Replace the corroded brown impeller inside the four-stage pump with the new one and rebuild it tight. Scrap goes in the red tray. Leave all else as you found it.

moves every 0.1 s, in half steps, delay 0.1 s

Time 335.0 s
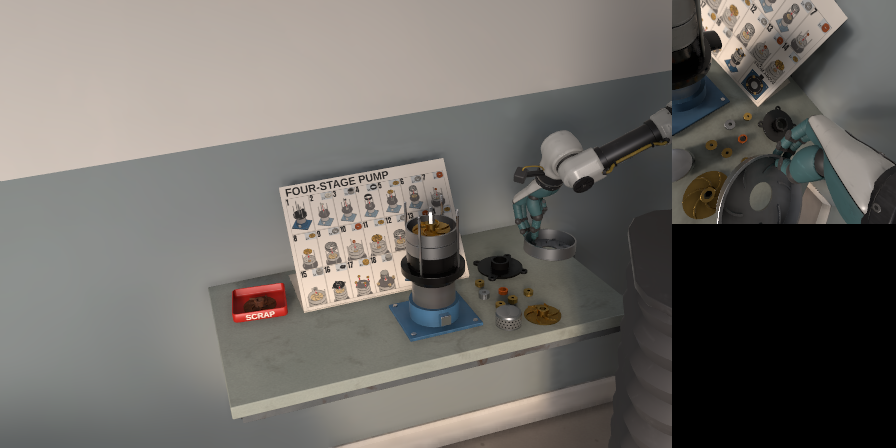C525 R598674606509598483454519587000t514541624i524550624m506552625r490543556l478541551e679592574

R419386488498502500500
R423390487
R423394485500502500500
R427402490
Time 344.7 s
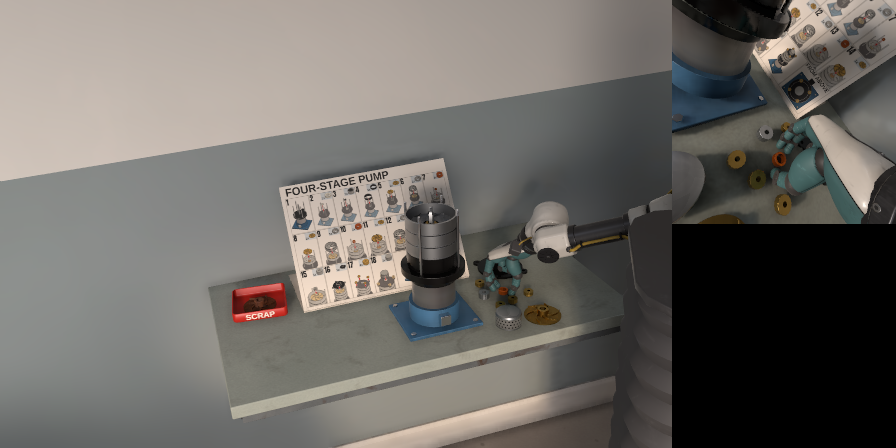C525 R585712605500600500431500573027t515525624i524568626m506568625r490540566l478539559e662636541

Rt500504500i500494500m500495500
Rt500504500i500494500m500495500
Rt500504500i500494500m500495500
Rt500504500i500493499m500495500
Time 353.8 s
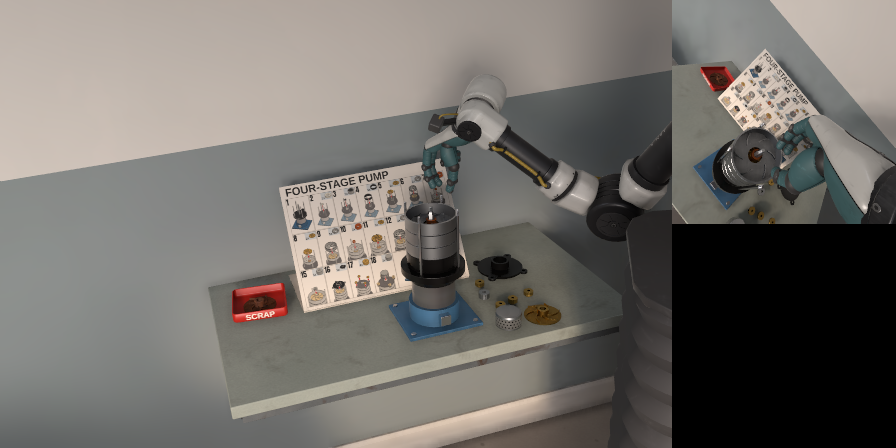C525 R554635584500600500445500584026t515526624i523568626m506567625r490540566l479539559e627635541

R621544485500504500500
R605566486498504500500
R587586484498504500500
R570602485
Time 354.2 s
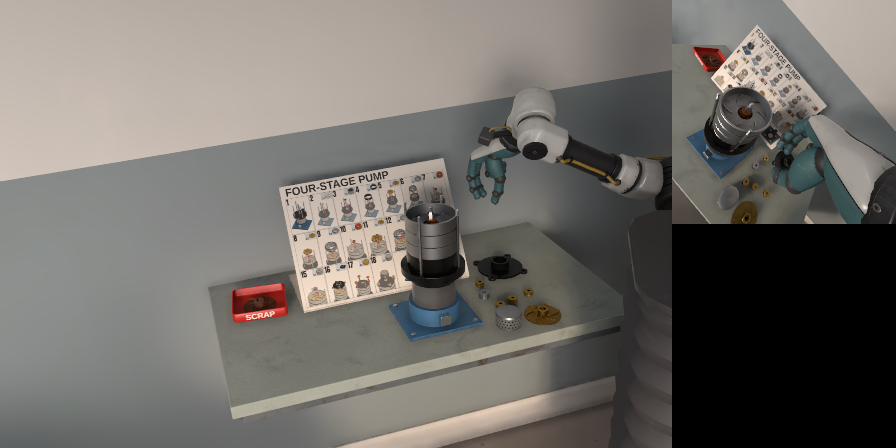C525 R575647582500600500447500585026t515526624i523568626m506567625r490540566l479539559e662630551

R560614487500504500500
R555616490500504500500
R553618492500504500500
R553618492500504500500
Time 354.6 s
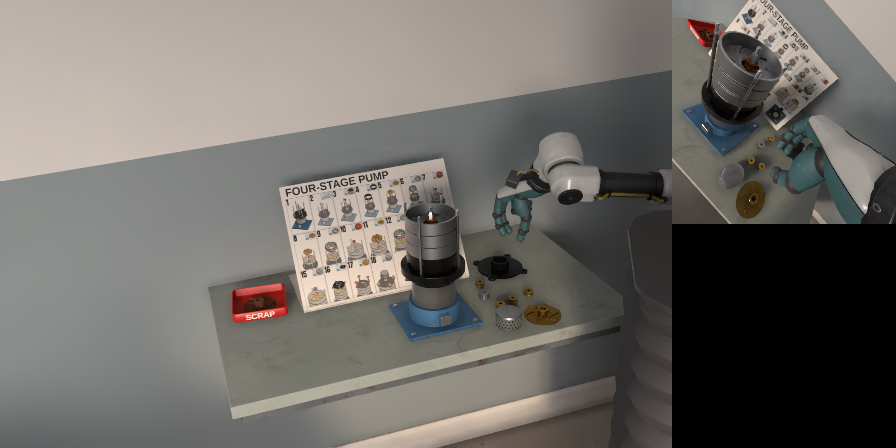C525 R587670580500600500449500586026t515526624i523568626m506567625r490540566l479539559e679629542

R553620492
R553618492500504500500
R550608493
R542592492
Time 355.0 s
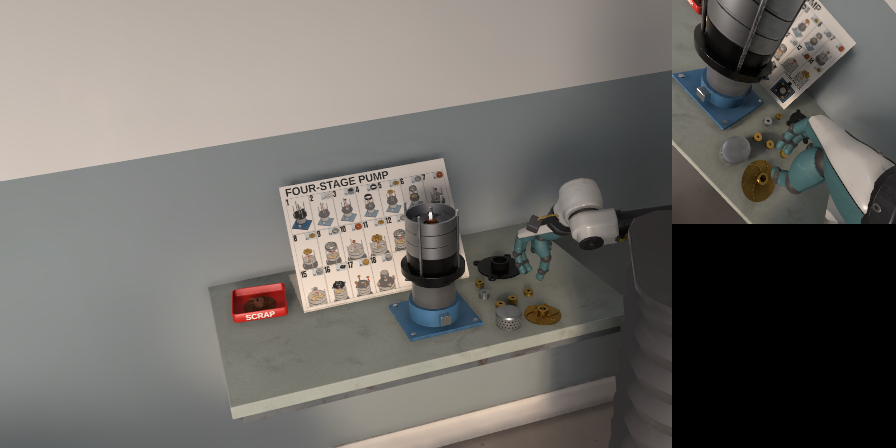C525 R598693579500600500452500587026t515526624i523568626m506567625r490540566l479539559e685632531

R527570495500502498500
R513544496
R500518498
hold
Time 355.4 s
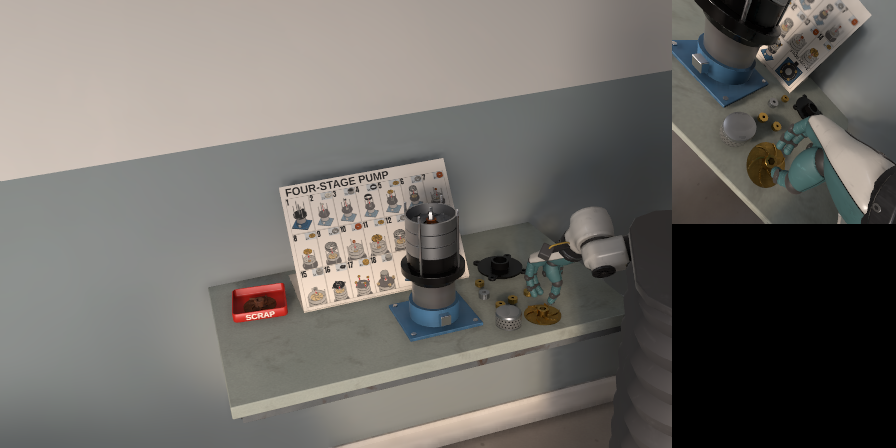C525 R602703578500600500452501588026t515526624i523568626m506567625r490540566l479539559e685634526

R498498500
hold
R498500500t500497500i500502500m500503500
R496512501500498500500
R495526503502494500500
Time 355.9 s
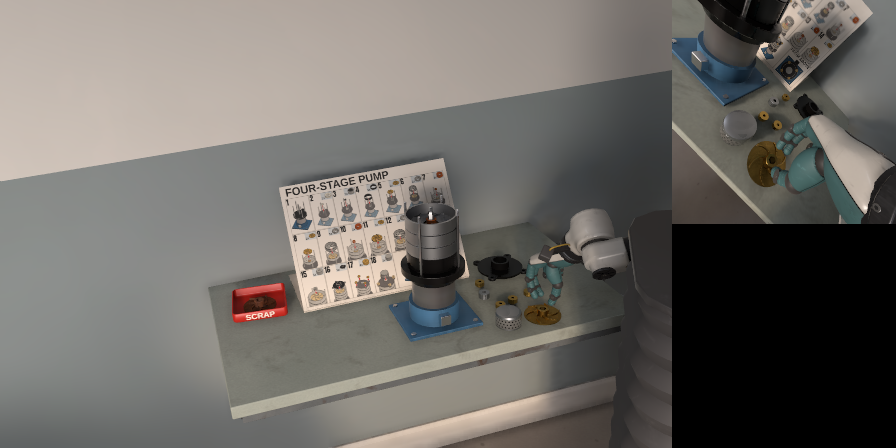C525 R602704578500600500452500588028t515525624i523569626m506569625r490540566l479539559e684634526

R498534502i500501500
R496532499
R496520499
R498508500
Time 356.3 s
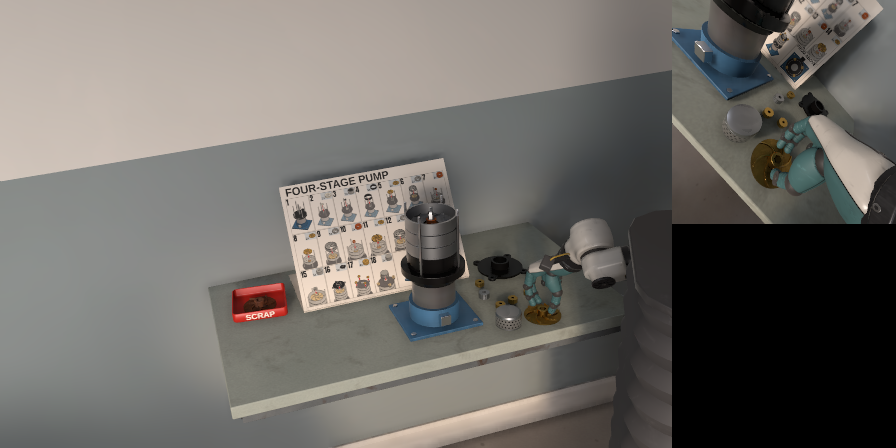C525 R601710579500600500450500587031t515524624i523570626m506570625r490540566l479539559e682636524

hold
hold
Rt500504500i500495500m500495500
hold
R500500498500500500500i500495500m500495500
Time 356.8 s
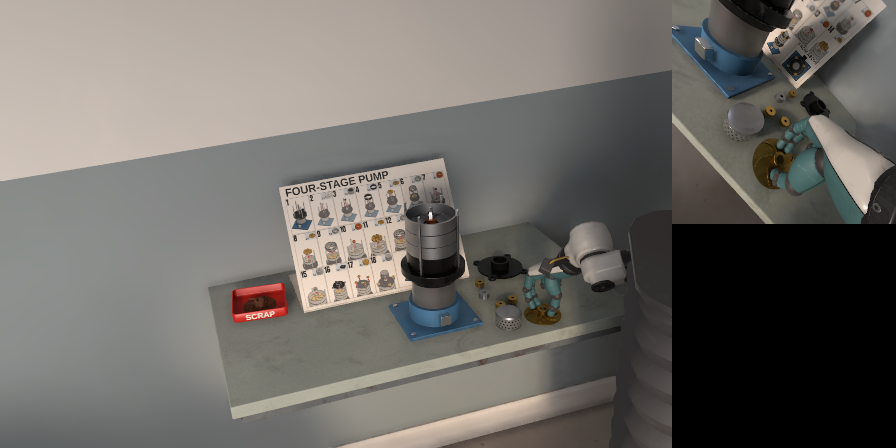C525 R601710579500600500450500587029t515525624i523568626m506568625r490540566l479539559e682636524

Rt500504500i500494500m500495500
Ri500495500m500495500
Rt500504500i500494500m500495500
Rt500504500i500494500m500495500
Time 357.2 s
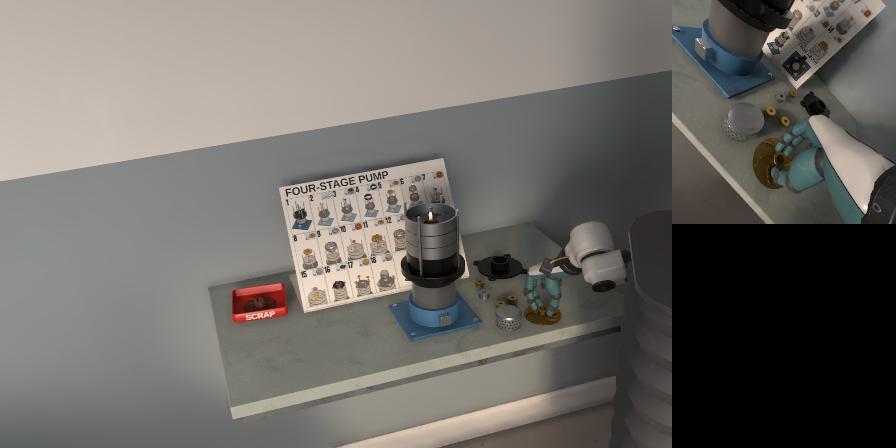C525 R601710579500600500450499586019t515528624i524562626m506562625r490540566l479539559e682636524

Rt501500500i500498500m500499500
Rt501508498i499496498m500497498r500500499
Rt502516495i499493497m499494497r500500497l500501498
Rt502523493i498490496m499491496l501500497
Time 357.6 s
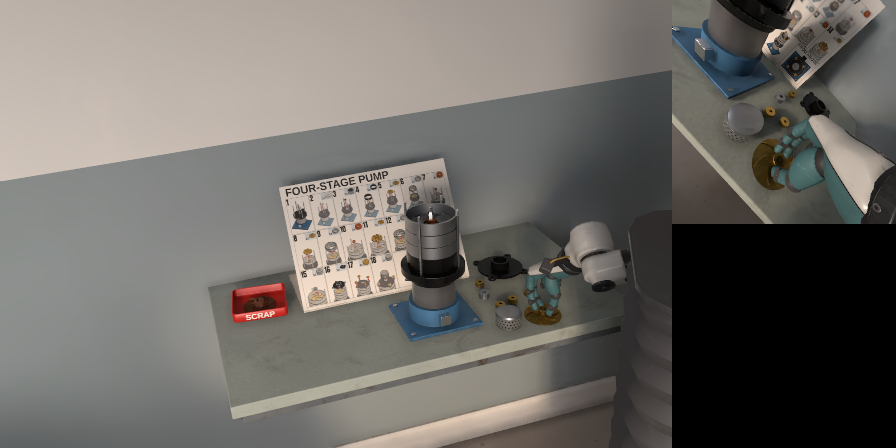C525 R601710579499600501450499587017t515529624i524561626m506560625r490540566l479539559e682636524

Rt502521493i498489496r500500497l501501497
R498496500t502521493i498488496m500492496r500500497l501501498
R498488500r500500497l500500498
R498478500t502518494i498489496m500493497r500500497l500500498
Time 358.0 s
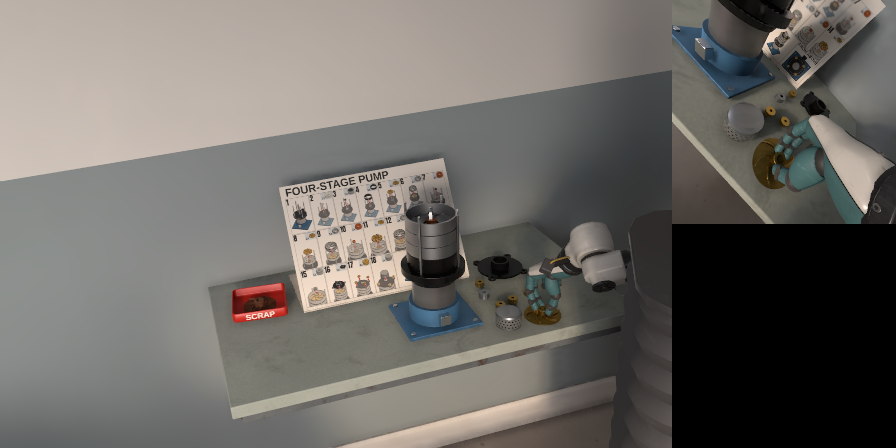C525 R601710579500600500450500587014t515531624i524561626m506559625r490540562l479540556e682636524

R498468498t501514496i498491497m500495498r500500497l500500498
R498470498l500501498
R498478498t502515496i499490497m500494498r500501497l500501498
Rt502517494i498489496m500493497l500501498
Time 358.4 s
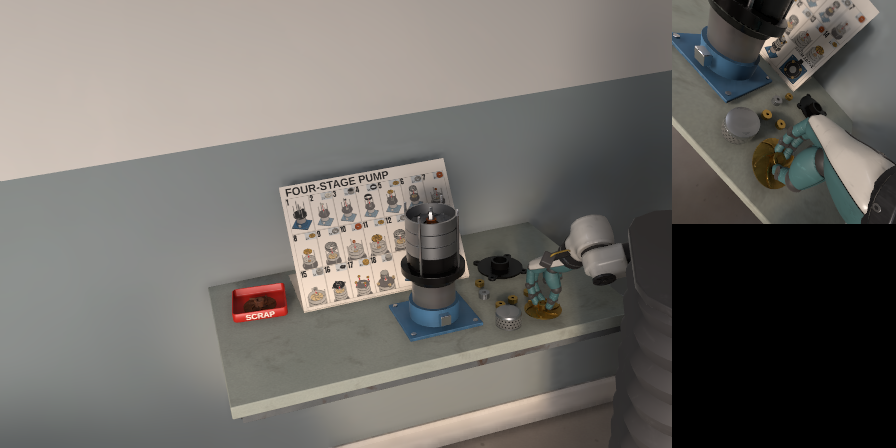C525 R601706579500600500450500587014t515530624i524561626m506559625r490540559l479540553e684634526

Rt502520494i498488496m500492497
Rt502521493m499491496r500501499l500501499
hold
Rr499502499
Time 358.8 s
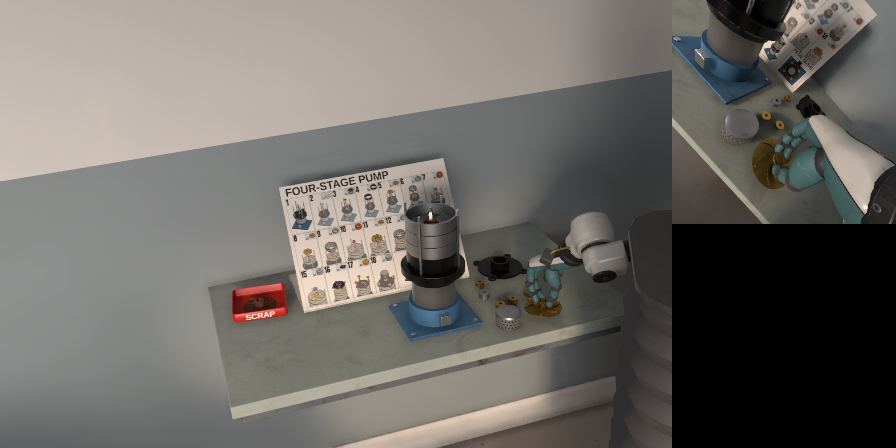C525 R601705579500600500450500587014t515531624i524561626m506559625r490541557l478541551e685634526

R496498501
hold
R496498501
hold
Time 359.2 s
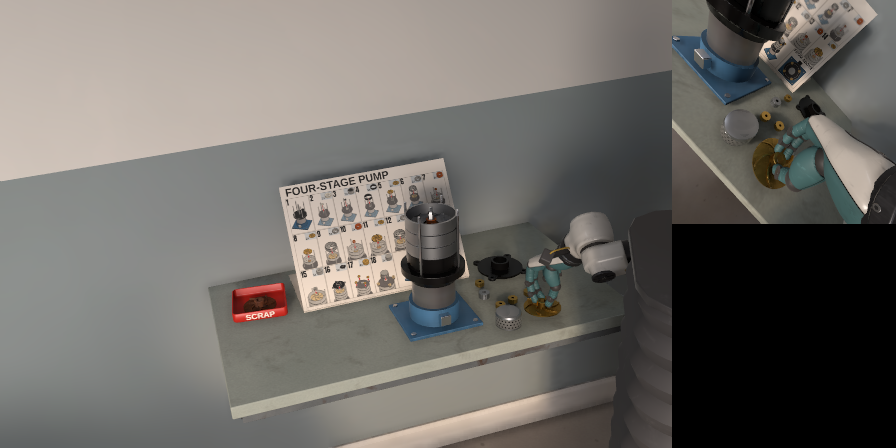C525 R601706579500600500450500587014t515531624i524561626m505559625r490543556l478542551e684634526

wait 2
R496478497
R494456499
R486426499
R477406502498502500500
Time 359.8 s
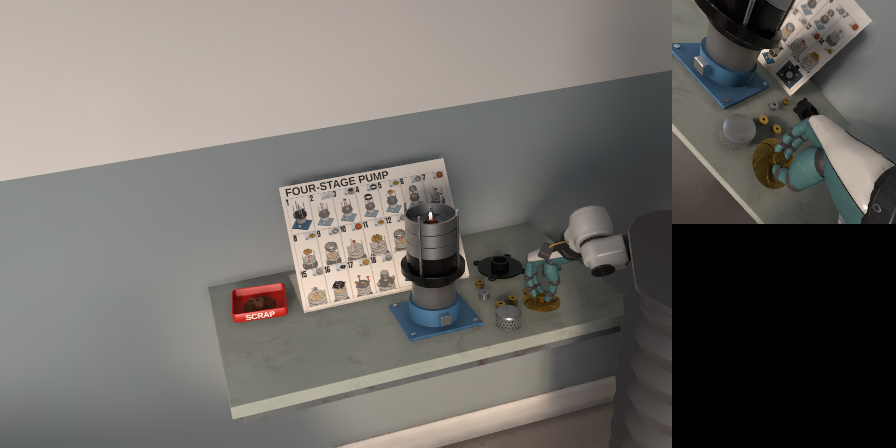C525 R600699579500600500450499587014t515531624i524561626m505559625r490543556l478542551e686632529

R469384502498504500500
R465374503
R465370501500504500500i497487495m500492496
R463368503500504500500
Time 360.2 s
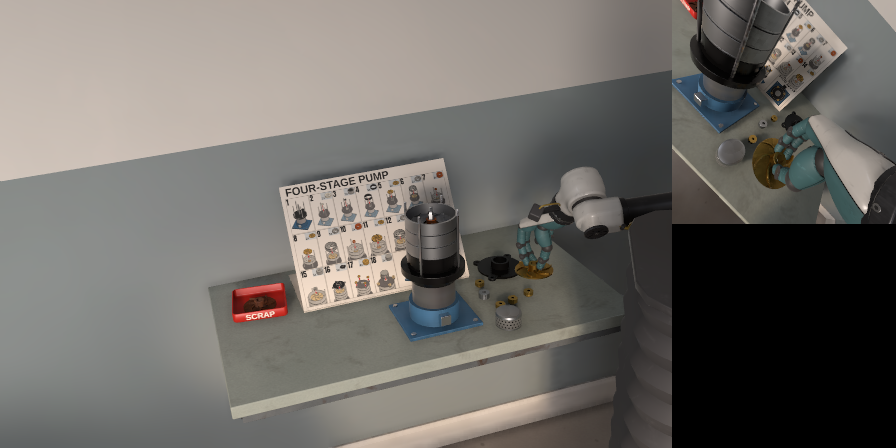C525 R594676580499600500452500588014t514531624i524561626m505559625r490543556l478542551e686625543

R463368503500504498500
R461372503500504498500
R451380503500504498500
R438392504500504500500
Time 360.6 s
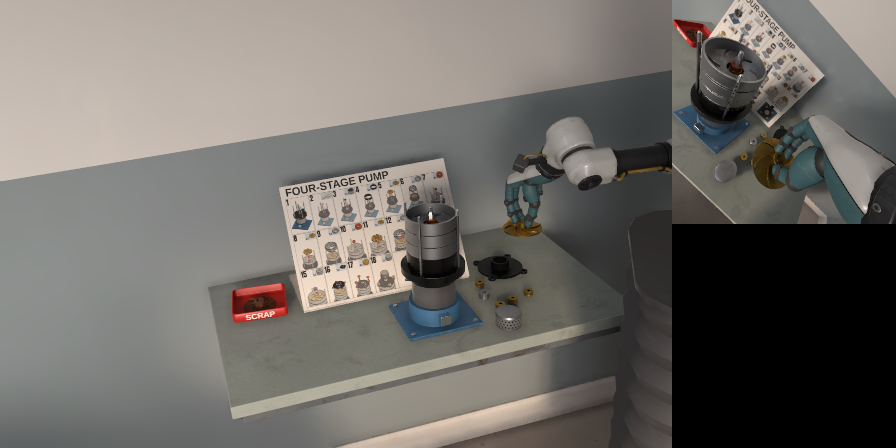C525 R587651581500600500455500589014t514531624i523561626m505559625r490543556l478542551e679612562

R429420507
R430452505500502500500
R430472505
R422478505
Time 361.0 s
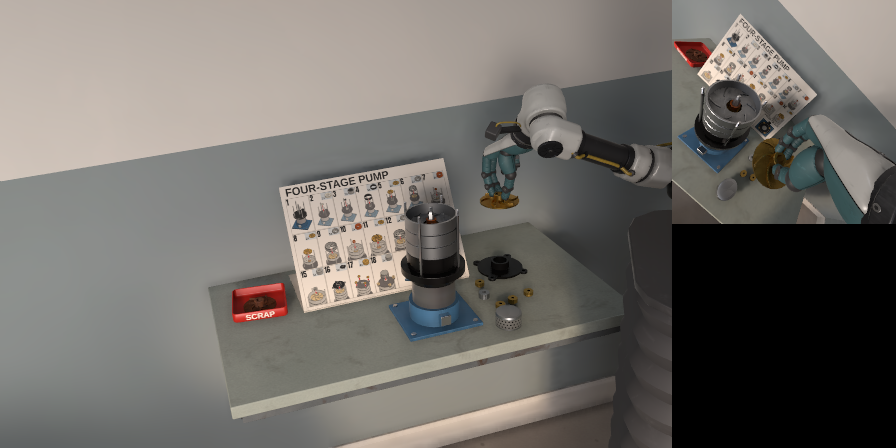C525 R574640582500600499456500590014t514531624i523561626m505559625r490543556l478542551e654631550

R402486510
R384494510
R378496511
R390498509
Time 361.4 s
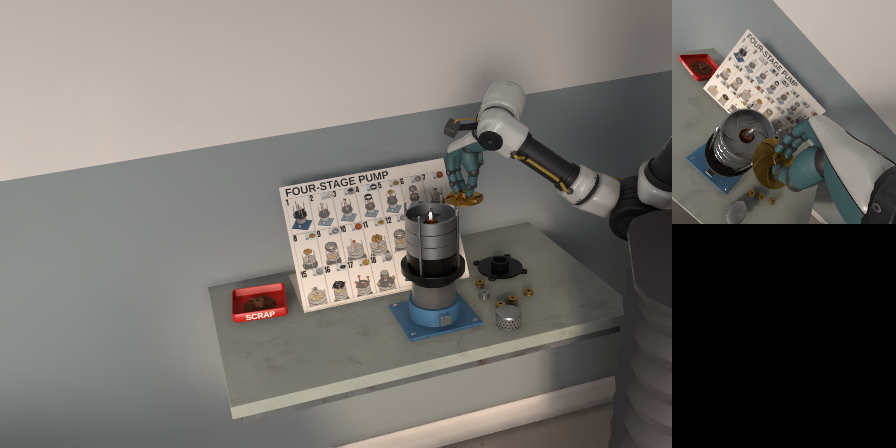C525 R554638585500600499456501590014t514531624i523561626m505559625r490543556l478542551e624636537

R421504507
R456510506
R483508503
Rm500493497
